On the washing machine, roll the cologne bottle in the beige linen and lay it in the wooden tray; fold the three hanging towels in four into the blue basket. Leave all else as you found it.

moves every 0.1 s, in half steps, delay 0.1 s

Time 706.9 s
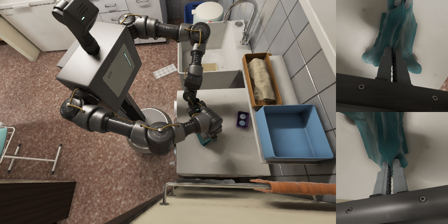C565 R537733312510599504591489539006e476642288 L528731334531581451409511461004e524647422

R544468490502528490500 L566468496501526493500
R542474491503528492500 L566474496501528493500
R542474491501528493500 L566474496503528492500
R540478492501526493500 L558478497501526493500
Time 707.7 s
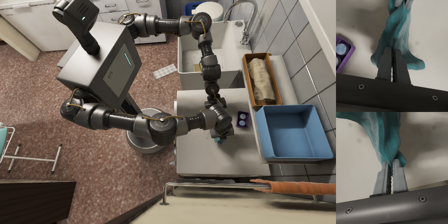C565 R552723309520598502598480509005e479640296 L550722332521580444402520492004e525639427

R504498498
hold
hold
hold
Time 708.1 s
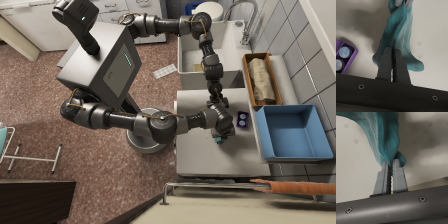C565 R553723308521598501598479505005e479640298 L552721332520580444402521494004e525639427

hold
hold
hold
hold
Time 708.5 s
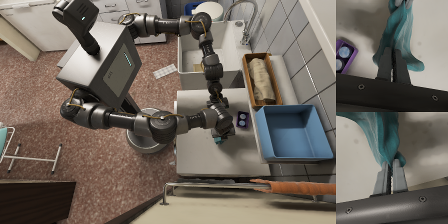C565 R553723308521598501598479505005e479640298 L551721332521580444402521494004e525639427

hold
hold
hold
hold
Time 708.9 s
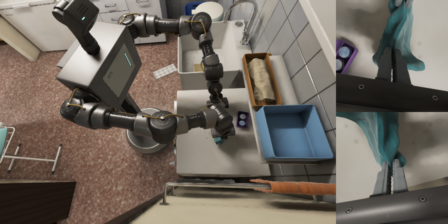C565 R553723308521598501598479505005e479640298 L551721332521580444402521494004e525639427

hold
hold
hold
hold
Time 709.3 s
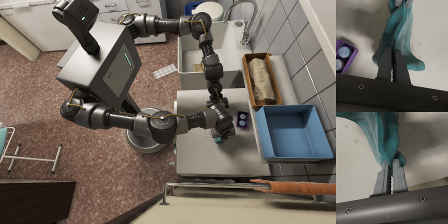C565 R553723308521598501598479505005e479640298 L551721332521580444402521494004e525639427

hold
hold
R500504500 L498506501501502497500
R500510500501500497500 L498510501
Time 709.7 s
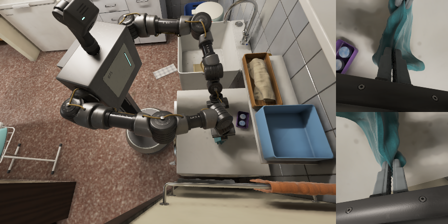C565 R553723308521598501598479505005e479640298 L551721332521580444402521494004e525639427

R500518500499500494500 L498518501500500496500
R499522498501500491500 L500522500501500493500
R497524499501500491500 L498524501501500491500
R497522499501500491500 L497520499501500491500
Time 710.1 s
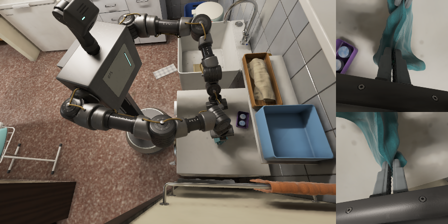C565 R553726308525597501597475506005e478642295 L551725332523580444403524495004e525641426

R494516501501500493500 L494518501501500491500
R489514500501500493500 L489514500501500491500
R480512498501500493500 L481512502501500491500
R475512498501502491500 L473510498501500491500
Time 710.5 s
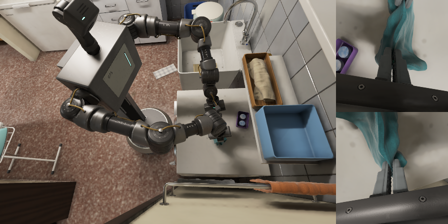C565 R551730308529596502595471506005e476644288 L550728332528578444405530495004e525643426

R471508497501502491500 L471510497501500493500
R469508498501500491500 L469510498501500493500e499500492
R471508497501500493500 L471508499501500493500e499500492
R473508498499500494500 L473506498499500494500e499500492
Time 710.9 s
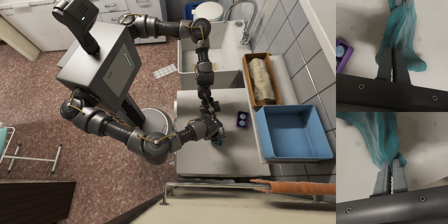C565 R546732308535594502594465505005e472646279 L544731332531577444406535495004e525644425

R480506498500500496500 L478506501500500496500
R485504500 L485504500
L494502501501500497500
L498500501
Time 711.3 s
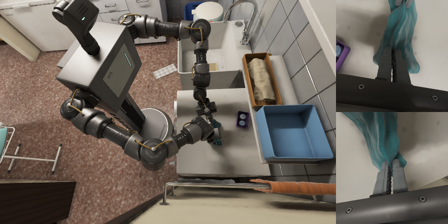C565 R542733308537593502593463505005e469647273 L541731332534576444407537495004e525644424

hold
hold
hold
R496498500499500498500 L496500500
R491498499 L491500499
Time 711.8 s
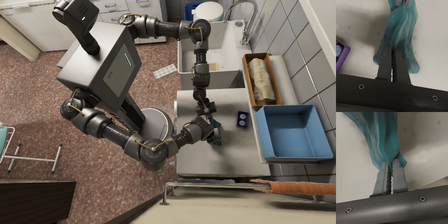C565 R542733308537593502593463505005e469647273 L541732332534576445407538495004e525644423

R484500498 L482500499
R478500499501500497500 L476500499499500498500
R469500498 L469500498
R466500497 L467500499501500497500
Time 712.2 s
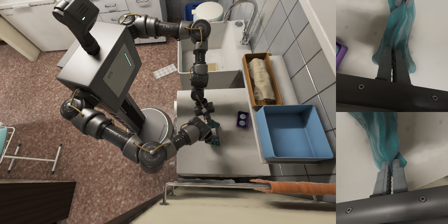C565 R539733308538592502592462505005e468647271 L537732331534576444408538495004e525644423

R464502498499500498500 L462500499501500497500
R462502497 L462502499
R460502498501500497500 L462502499
R464500498501500497500 L464500498501500497500
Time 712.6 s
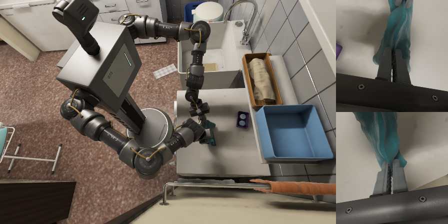C565 R532733307539592502592461505005e464647266 L530732331535575445408539495004e524645421

R469500498 L467500499
R473500498499500498500 L471500499
R480500498 L480502500499500498500
R487500499 L487502499
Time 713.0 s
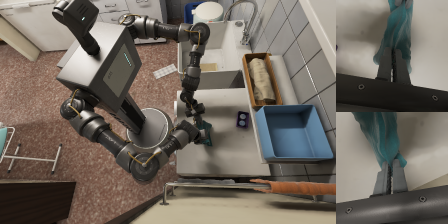C565 R526733307541591502591459505005e461648261 L524732331536575445409540495004e524645419

L494500501
R497500499
hold
hold
hold
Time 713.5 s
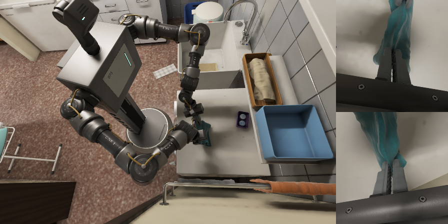C565 R524733307540591502591460505005e460648260 L523732330536575444409541495004e523646418

R496500502 L494500502
R490500502 L488502503
R480500504 L480502504
R472500505 L474502505
R467502505 L467500505
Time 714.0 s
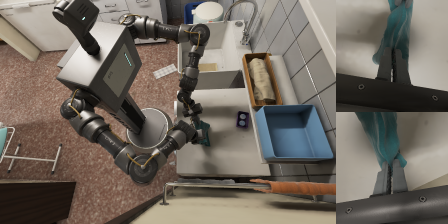C565 R522734307541591502591459505005e460648259 L521732331536575444409541495004e523646418

R466502506e492498491 L464502507
R466504506e492498492 L466502506
R467504505e492500492 L467504505
R469506504e492504491 L470506506
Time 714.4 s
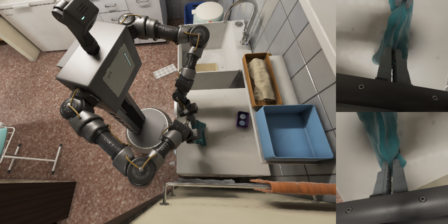C565 R516734308541591502591459505005e458648258 L514733332536575444409541495004e523647416

R473508503e492506492 L472510505
R476512504e494510496 L474514505
R476516504e492514492 L476516504
R476520504e493514494 L476518504
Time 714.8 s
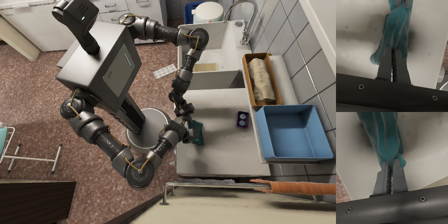C565 R510736309541591502591459505005e457649256 L509735333536575444409541495004e522649414

R476520504 L477520503
R477520503 L477522503
R477520503 L478520505
R479522502 L480520504
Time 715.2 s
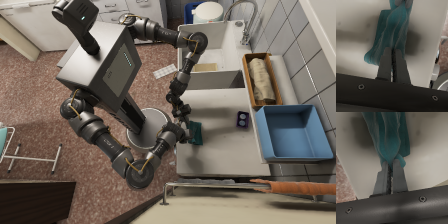C565 R506740310541591502591459505005e455652255 L505739333536575445409541495004e521653413

R479522502 L477522503
R479522502 L479524502
R478524501 L477524503
R478524501 L479524502
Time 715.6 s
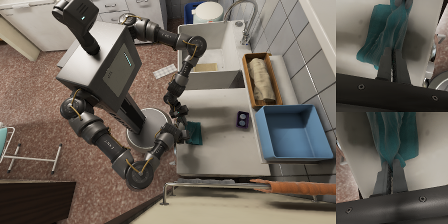C565 R502744310540591502591459505005e454656255 L500743334536575444409541495004e520657411

R479524502 L479524502e492516486
R481522502 L482522503e493514488
R486520502 L484520503
R489514500 L489514500
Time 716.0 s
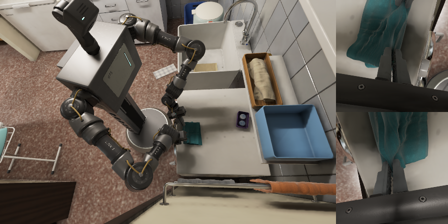C565 R498749310540591502591459505005e452659254 L497748334536575444409541495004e518661409

R492510501 L494510501
hold
hold
hold
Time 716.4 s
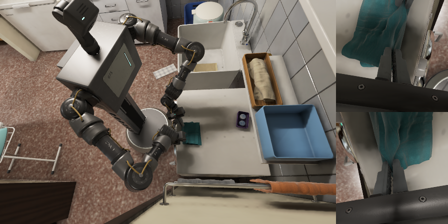C565 R497751311541591502591459505005e451661254 L495749334536575444409541495004e517663408

R498500501501500497500 L496500502501500497500
R494500501500500496500 L493502503500500496500
R487502501501500491500 L486502504501500491500
R484502503501500487500 L484504503502500488500
R480504504500500485500 L479504502502500484500
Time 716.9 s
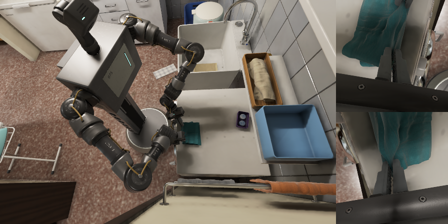C565 R496751311543590503590457505005e450662253 L494750335538574445410543495004e517664407

R477504503501500482500 L477504503501500482500
R476504504501498482500 L474504505501500482500
R474502505501500482500e454528474 L476504504501498482500
R478502505501500482500e453528477 L477504503501498482500
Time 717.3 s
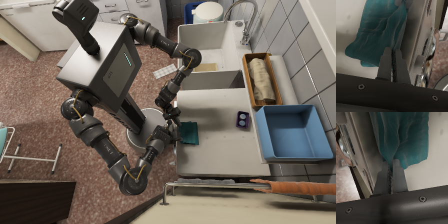C565 R492752312552585503585448505005e443668249 L490750335546570445415552496004e513670403

R480502504500500485500e451530477 L480502504500500485500
R486502502500500489500 L486502504500500489500
R489500500501500491500 L492502501501500491500
L496502502
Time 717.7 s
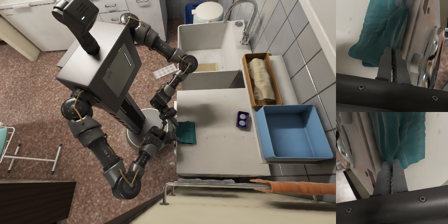C565 R488752312560580503580440505005e435673245 L486751336552565445420560496004e508682404

hold
hold
hold
hold
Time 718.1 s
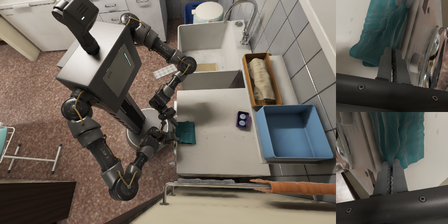C565 R487752312562579504578438505005e432674244 L486751336554564446422562496004e506685405

R500498500501500497500 L500500500499500498500
R499500503501500493500 L498500501500500496500
R500500504502500488500 L498502501502500488500
R499500503500500485500 L498502501502500484500
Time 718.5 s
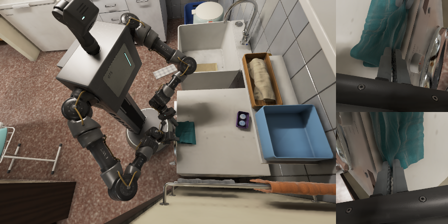C565 R487753312563577504577437504005e431675244 L486751336555564446423563496004e506685405

R500498500500500480500 L498500501500500480500
R499498498501500476500 L498500501501500476500
R501500497501500471500 L498502501502500473500
R500500496501500471500 L497502499502500473500
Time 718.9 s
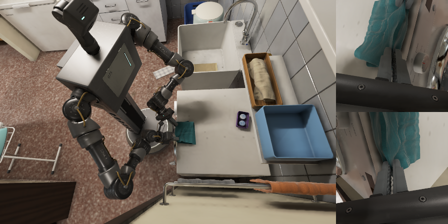C565 R486752313572569505569428504005e423684244 L485751336563556446432573496004e502690405

R500500496501502471500 L496502502500500474500
R499498498502502473500 L496502502501500476500
R500500500501502476500 L498502501501498478500
R500500500499500478500 L499502503502498480500
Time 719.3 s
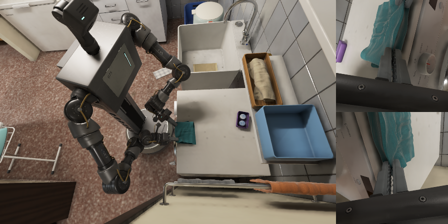C565 R486753312583555505555417503005e415695249 L485752336571545446445584497004e497695402

R498500501500500485500 L498500501500500485500
R497500499500500489500e494512507 L498500501501500491500
L500500500500500496500
hold
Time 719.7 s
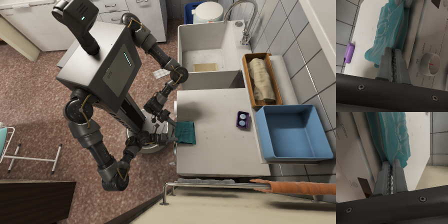C565 R486753312588547505547412503005e412700251 L484752336575539447453588497004e494697401

hold
hold
R500498500502500499517 L501498502500500500518
R500496500502500499519 L501498502500500500520
R496496500500500500500 L496496502501500502500
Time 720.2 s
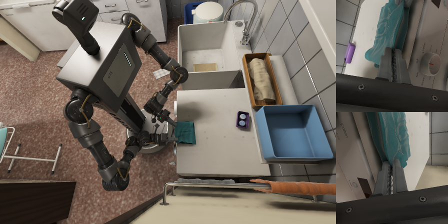C565 R486753312588547505547412503010e412700251 L485752336575538447453588497008e494698401

R489496500499500503500 L488496498501500502503
R480494500500500504500 L480494500500500504500
R476492499499500507504 L475492498499500507500
R476492499499500509500 L476490499499500509500
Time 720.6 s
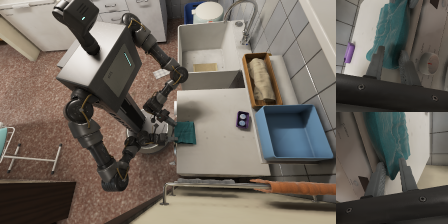C565 R484752312587548505548412503024e411700251 L483751336575540447452588498026e494699402

R480490500499500509500 L480488498499500509500
R487484501500500511500 L487484499500500511500
R494476501498500512500 L491478499498500512503
R496474500498500512500 L496476502498500512500
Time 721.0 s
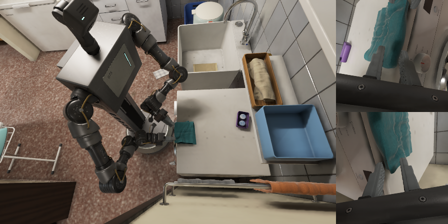C565 R480750312584553505553415503028e409698249 L479749336572544447446584497026e493701404

R496478500499500509500 L496476502499500509500
R498486501 L498484501500500504500
hold
hold
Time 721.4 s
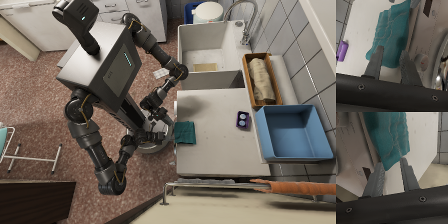C565 R479745312581559505559419503028e410696247 L478745336569548447441581497029e494703409

hold
hold
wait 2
R498496501e506494499 L500496500
R500484500e506482499 L500484500e498486501
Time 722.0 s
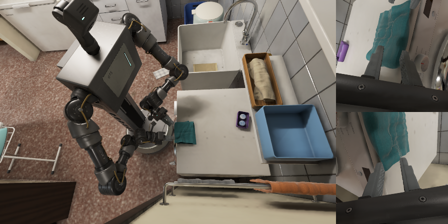C565 R480745312581559505558419503028e410696247 L478744336569548446441581497029e494703408

R500466500e504466500 L500466500e499470503
R500450500e500456500 L499450503e498460505
R498444501e498452501 L499444503e498456505
R498444501e498452501 L501444502e498456505
